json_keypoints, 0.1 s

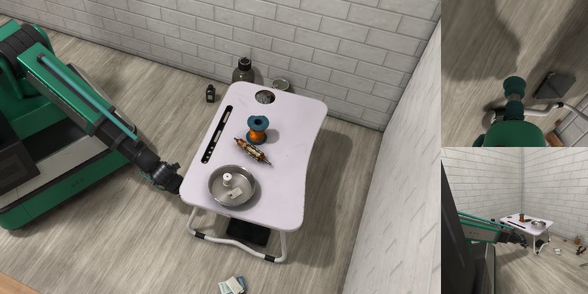R 299 -539 56, 40 -33 -85, 86 -17 47, 40. Camera -116 -1179 1311, 40 48 -78, 77 -64 0
{"arm": {"points": [250.9, -499.0, 158.4, 273.0, -533.8, 41.8, 324.9, -544.2, 70.2]}}

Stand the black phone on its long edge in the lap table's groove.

{"arm": {"points": [274.0, -524.1, 144.8, 296.2, -567.8, 31.2, 347.7, -577.0, 60.7]}}
